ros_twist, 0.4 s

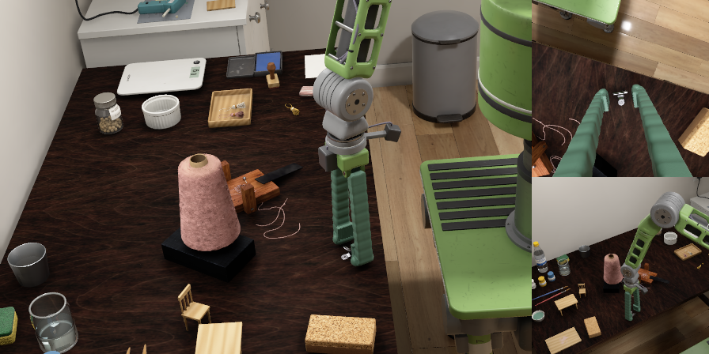R 375 -457 786, 0 0 -100, 91 41 0, 52. Camera 1666 -480 1824, -83 -8 -56, -2 99 -10

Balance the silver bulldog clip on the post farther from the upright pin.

twist: {linear: {x: -0.001, y: 0.000, z: -0.009}, angular: {x: 0.01, y: 0.01, z: 0.01}}
gripper: {position: 0.027}
